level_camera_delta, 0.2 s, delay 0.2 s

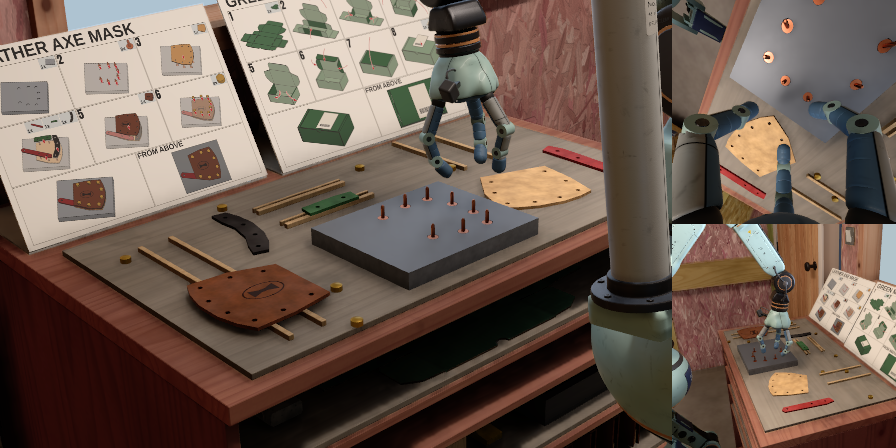R 165 542 1437, 12 98 -14, -67 19 72, 65, tips 0 -41 147, 35 20 147, -35 20 147. Base. Camera 630, -2 40 92, 100 4 0

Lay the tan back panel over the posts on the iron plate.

R582512533489539492538t500476500i521512500m479513500 B500500500
